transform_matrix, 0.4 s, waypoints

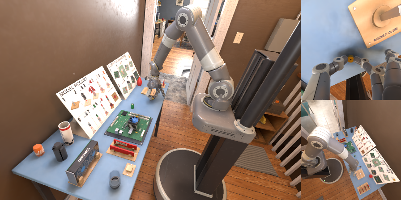R 460 -228 31, -2 -3 -100, -53 -85 4, 14, tips 0 -20 175, 30 105 172, 0 17 177, -30 103 173. Base. Camera 283 764 672, 16 -82 -55, -96 -26 11
matrix: 0.847 -0.530 -0.021 0.460 -0.531 -0.847 -0.032 -0.228 -0.001 0.039 -0.999 0.031; gripper: 0.014; thumb: 0.000 -0.020 0.175; index: 0.030 0.105 0.172; middle: 0.000 0.017 0.177; ring: -0.030 0.103 0.173
base: 0.000 0.000 0.000

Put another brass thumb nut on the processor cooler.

matrix: 0.945 -0.326 -0.010 0.462 -0.327 -0.944 -0.036 -0.204 0.002 0.037 -0.999 0.097; gripper: 0.000; thumb: 0.000 -0.010 0.171; index: 0.030 0.098 0.176; middle: 0.000 0.001 0.171; ring: -0.030 0.100 0.174
